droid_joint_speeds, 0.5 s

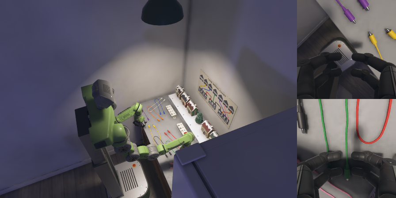R joints 3 16 33 56 120 144 103, 550 -236 3, -12 -3 -99, 96 27 -12, 18, tips 18 -17 131, 18 17 130, -18 17 130, -18 -16 131. L joints -3 -59 71 101 119 149 -98, 304 185 54, 0 0 -100, 76 -64 1, 18, tips 18 17 131, 18 -17 131, -18 -17 130, -18 17 131. Torso joints 694. Base. Camera 76 -915 1532, 20 67 -71, 93 -35 -7

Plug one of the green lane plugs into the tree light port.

[0.00, 0.02, -0.03, 0.00, 0.02, -0.03, 0.02, 0.86, 0.000, 0.000, 0.000, 0.000, 0.000, 0.000, 0.000, 0.000, 0.000, 0.000, 0.000, 0.000, 0.00, 0.00, 0.00, -0.01, 0.00, 0.00, 0.00, 0.86, 0.000, 0.000, 0.000, 0.000, 0.000, 0.000, 0.000, 0.000, 0.000, 0.000, 0.000, 0.000, 0.000, 0.000, 0.000, 0.000]
